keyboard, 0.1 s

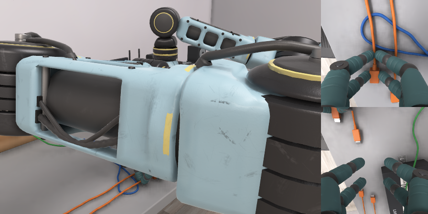R 12 258 731, 0 100 1, -65 0 76, 28, tips 19 -22 131, 19 22 131, -19 23 131, -19 -22 131. L -24 353 586, 0 100 0, -66 0 76, 0, tips 19 8 132, 19 -7 132, -19 -13 131, -19 13 131. Base. Camera 369, 0 32 95, 100 0 0

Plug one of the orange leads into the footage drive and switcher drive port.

R> a2 f4 s6 x1 L> d1 r9 s5
